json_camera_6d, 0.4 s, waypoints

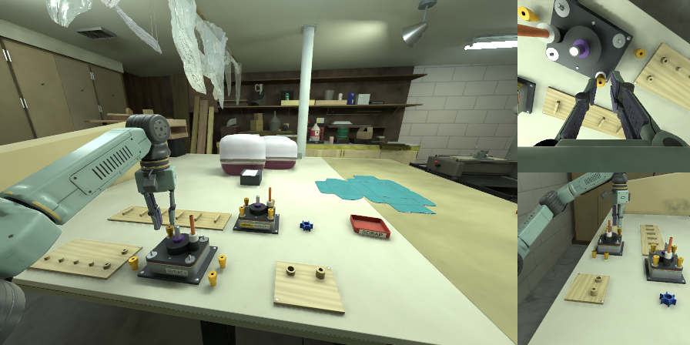R -263 131 485, 0 96 28, -95 9 -29, 23. Base. Camera 370, 0 -96 -28
{"arm": {"position": [-0.263, 0.131, 0.485], "rotation": [0.306, 0.267, -0.914, -0.952, 0.089, -0.293], "gripper": 0.023}, "base": [0.000, 0.000, 0.000]}

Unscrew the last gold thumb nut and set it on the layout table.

{"arm": {"position": [-0.259, 0.134, 0.491], "rotation": [-0.001, 0.279, -0.960, -1.000, 0.003, 0.002], "gripper": 0.023}, "base": [0.000, 0.000, 0.000]}
